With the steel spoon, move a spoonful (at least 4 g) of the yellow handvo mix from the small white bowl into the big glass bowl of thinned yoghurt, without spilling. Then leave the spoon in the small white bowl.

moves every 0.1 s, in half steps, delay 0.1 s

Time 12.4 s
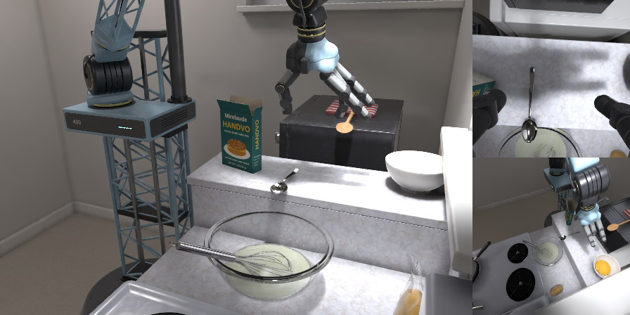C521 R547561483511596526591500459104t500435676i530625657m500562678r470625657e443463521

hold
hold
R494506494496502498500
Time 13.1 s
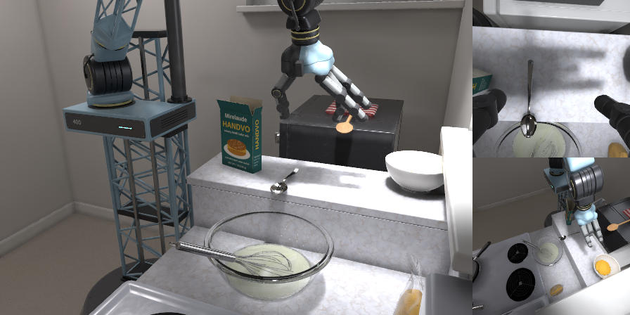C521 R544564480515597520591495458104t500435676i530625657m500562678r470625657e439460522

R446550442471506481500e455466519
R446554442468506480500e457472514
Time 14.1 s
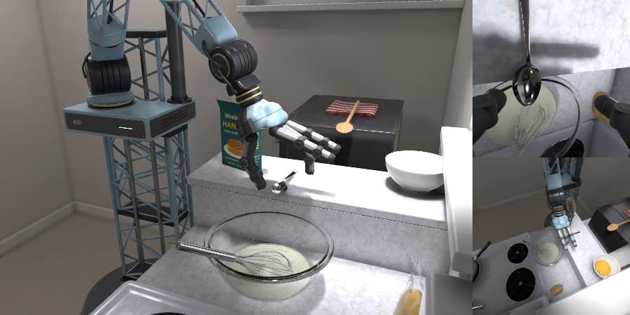C521 R530594458540590483583456464104t500435676i530625657m500562678r470625657e429457519

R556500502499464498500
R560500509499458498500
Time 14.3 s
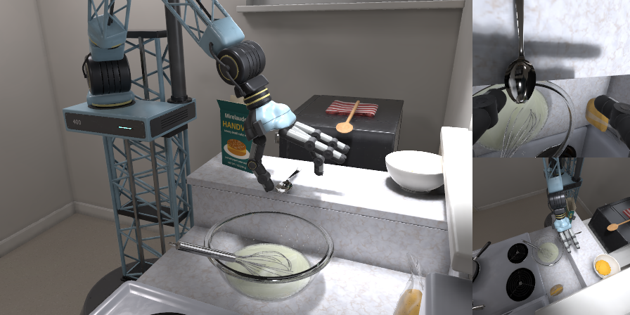C521 R534594458541590486585457470104t500435676i530625657m500562678r470625657e429459517

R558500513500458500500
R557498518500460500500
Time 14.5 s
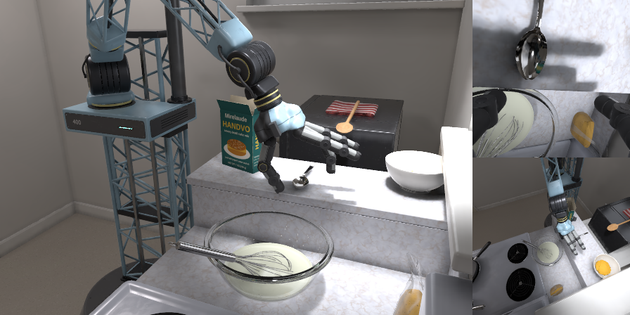C521 R540594459543590492589456484104t500435676i530625657m500562678r470625657e429464511

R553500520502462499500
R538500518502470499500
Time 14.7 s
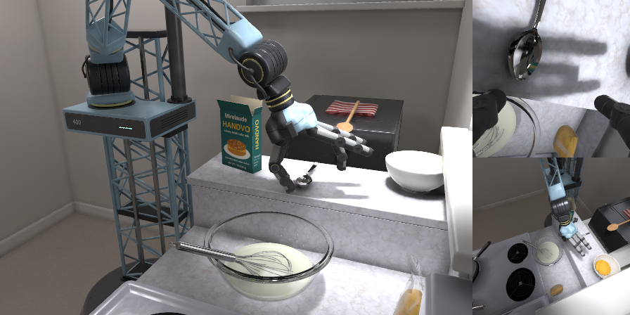C521 R548594461543590500590457502104t500435676i530625657m500562678r470625657e431471504

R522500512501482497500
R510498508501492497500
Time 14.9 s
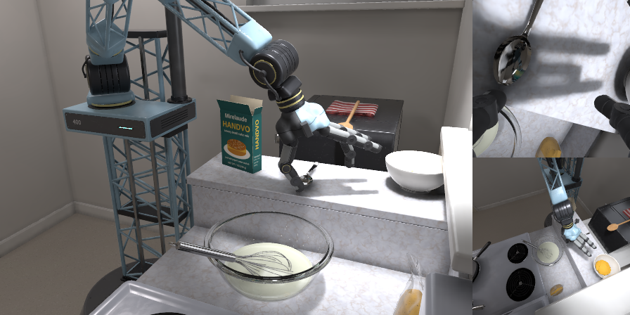C521 R552594463543590505590457509104t500435676i530625657m500562678r470625657e431473502

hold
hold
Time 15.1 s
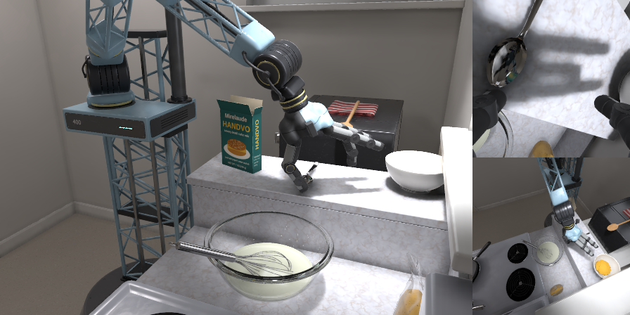C521 R553594464543590506589456512104t500435676i530625657m500562678r470625657e431474501

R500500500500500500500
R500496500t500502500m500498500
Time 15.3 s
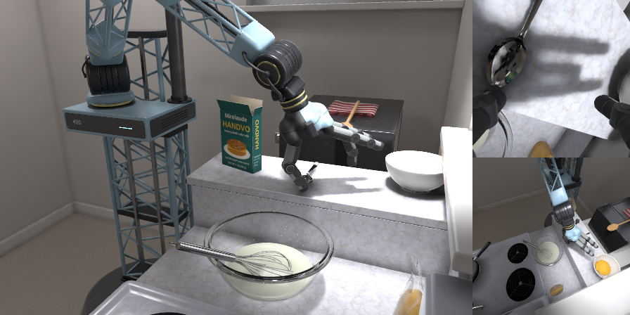C521 R553594463544590506589456512104t500435676i530625657m500562678r470625657e431474501

R494484499t500506500m500494500
R489468502501500502500t500509500m500491500
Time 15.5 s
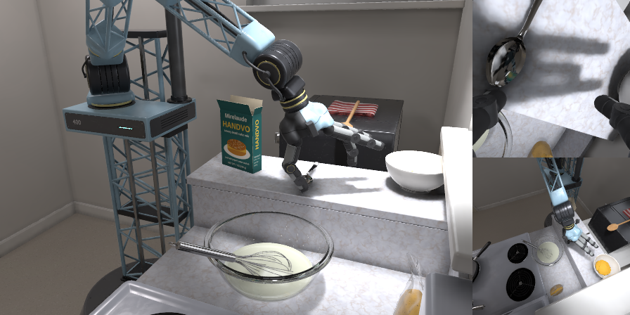C521 R553594463543590506589456513104t500435676i530625657m500562678r470625657e431474501

R481452519504500509500t500511500m500489500
R479446542509500521500m500489500
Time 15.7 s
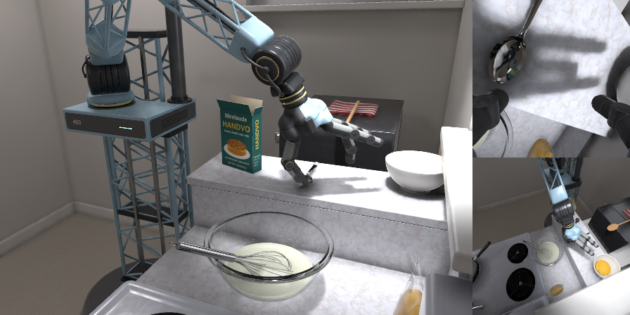C521 R552590463543590507589456512095t500439676i530625657m500557678r470625657e430473502

R478456569513498535500t500506500m500488495
R475472587516496544500t500505500m500488489
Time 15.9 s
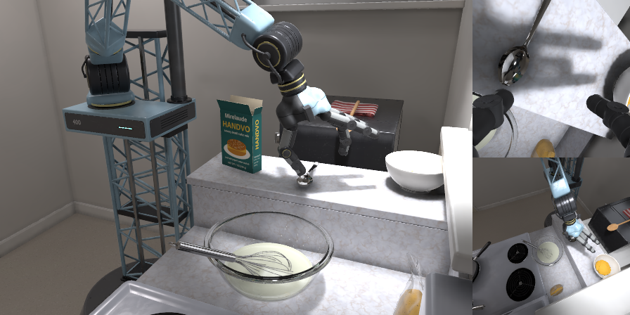C521 R550584468537592509592462511083t500445676i530625657m500551678r470625657e430469506

R478480595518492546500t500506499m500489485
R479482590519492545500t500509493m500490487
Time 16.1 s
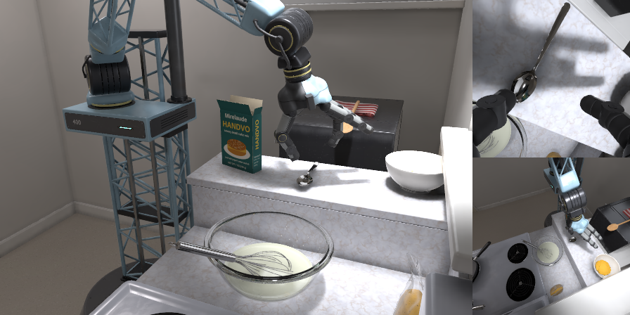C521 R546581480518597517597480511069t500448676i530625657m500540671r470625657e438467512

R482486568517494534500t500511488m500490492
R488492544511494521500t500511484m500490497
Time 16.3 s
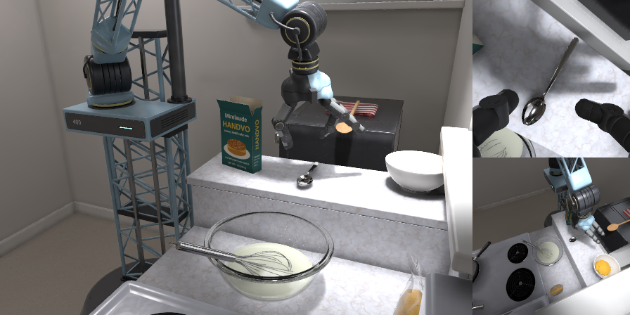C521 R544579489503597524599493513058t500453673i530625657m500534662r470625657e443468514

R492496522506496513500t500511487m500494499
Rt500509492m500495500
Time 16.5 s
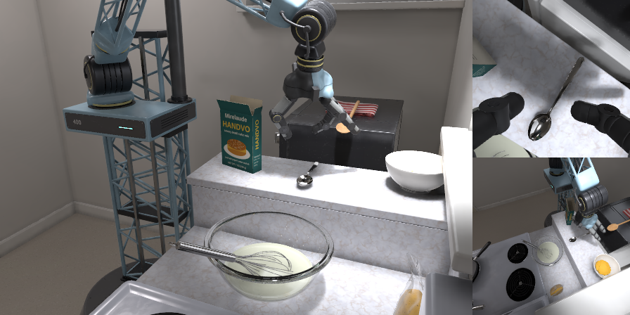C521 R543578493497596527599499514044t500461664i530625657m500528660r470625657e445469514

Rt500506497m500495500
Rt500505499m500495500
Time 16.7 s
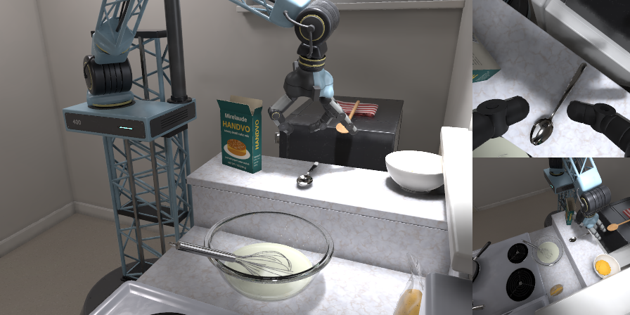C521 R543578493495596528599501514036t500467658i530625657m500526660r470625657e445470514

Rt500504501
Rt500505501
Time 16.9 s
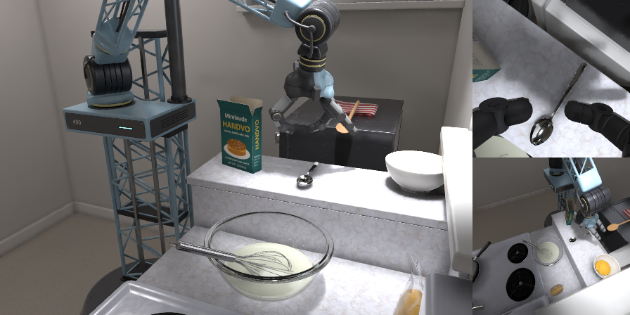C521 R543578493495596528599501514032t500469657i530625657m500523660r470625657e445470514

R500500500499502498500t500506501
R502506503496506498500t500503499i500498501m500496498r500498501
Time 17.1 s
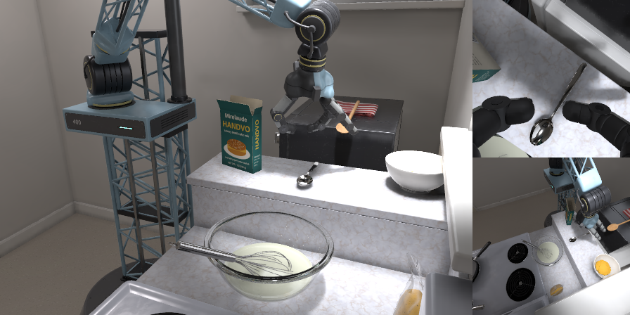C521 R543578493495596528599501515028t500471658i530625657m500522660r470625657e445470514

R506514506493510497500t500501500i500499500m500500499r500499500
R510524508490518495500
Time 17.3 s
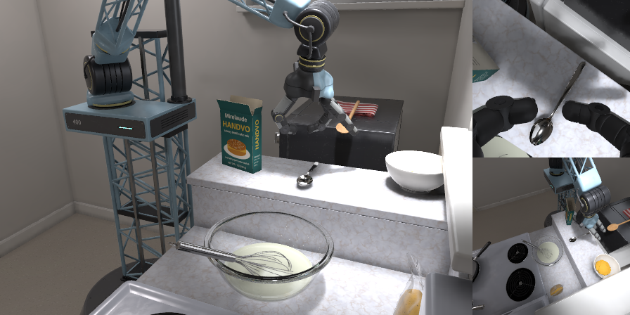C521 R543579493497596527599500512024t500474658i530624657m500521660r470624657e445469515

R514532510484526494500t500503499i500499501m500496499r500499501
R515534512481528493500t500501500i500501499m500501501r500501499
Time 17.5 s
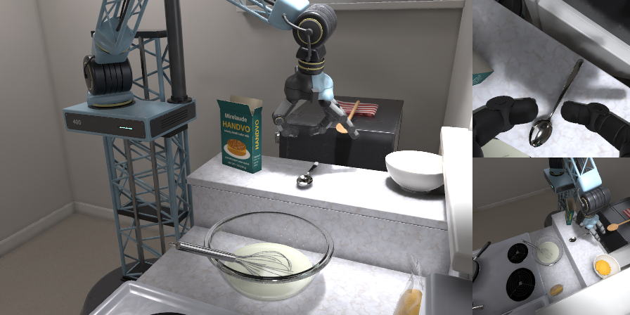C521 R545583494501598522600498503024t500474658i530623657m500521659r470623657e446467518

R516538514480528494500t500502499i500501500m500499500r500501500
R518538512479528497500t500501500m500503501
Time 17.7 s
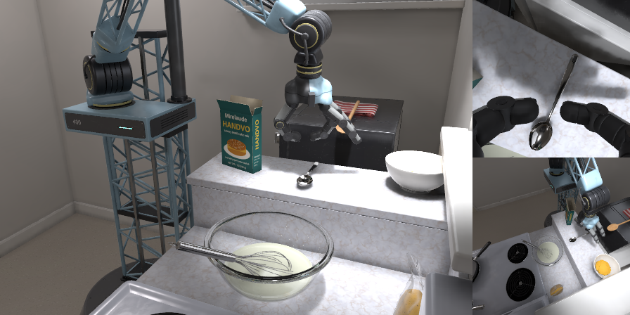C521 R547587495505599515600496493021t500475658i530623657m500519659r470623657e447465522

R518538512479528497500
R518538512479526497500
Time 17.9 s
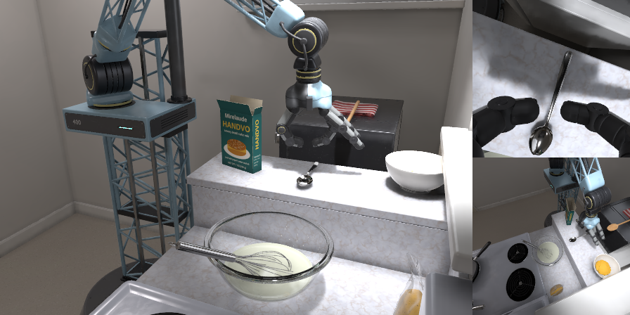C521 R549591496506600507598495482022t500476657i530625657m500521659r470625657e451463526

R516538514480526499500
R515538512480524499500
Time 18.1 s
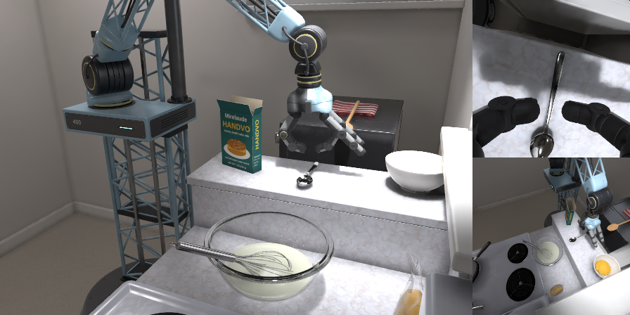C521 R550595497507600501597493475022t500476658i530625657m500521660r470625657e453463529

R511538510483520499500
R506532506
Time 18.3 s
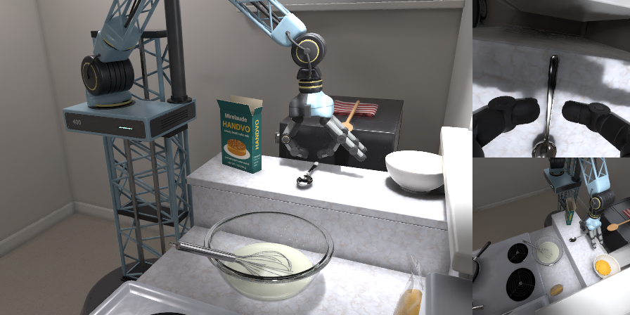C521 R552600498507599491593490465023t500476658i530625657m500522660r470625657e459464536

R501528502496504500500
R499522498
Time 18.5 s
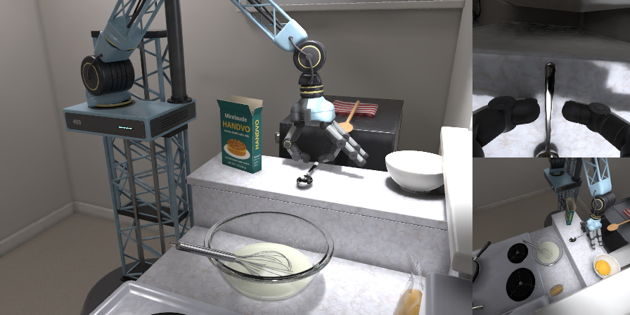C521 R553603499507599489592490462023t500476658i530625657m500522660r470625657e460464536

R499518503
R498510501
